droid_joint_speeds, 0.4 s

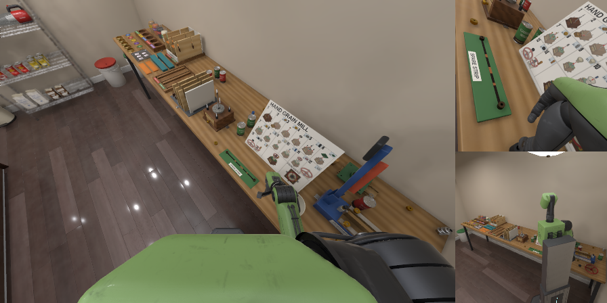R joints -19 7 113 -57 11, 381 -197 69, 0 0 -100, 99 -11 0, 14, tips 15 27 124, 16 68 126, 7 44 74, -10 40 66. Torso joints 923. Base. Head 0 58. Camera 123 0 803, 53 0 -85, 0 -100 0

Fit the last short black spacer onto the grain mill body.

[0.02, -0.01, -0.02, -0.01, -0.01, 0.86, 0.000, 0.000, 0.000, 0.000, 0.000, 0.000, 0.000, 0.000, 0.000, 0.000, 0.000, 0.000, 0.000, 0.000, 0.000, -0.009, 0.00, 0.00]
